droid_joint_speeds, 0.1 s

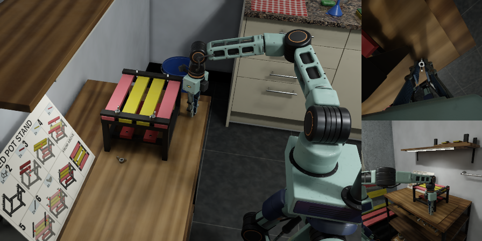R joints 83 80 77 91 99 -76 30, 454 -358 35, 2 -3 -100, -41 -91 2, 16. Torso joints 379. Base. Camera 344 955 1064, 9 -77 -64, -99 -16 5

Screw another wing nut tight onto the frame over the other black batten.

[0.03, -0.11, 0.32, -0.07, 0.14, -0.35, -0.87, 0.94, -0.003, 0.000, 0.000, 0.00]
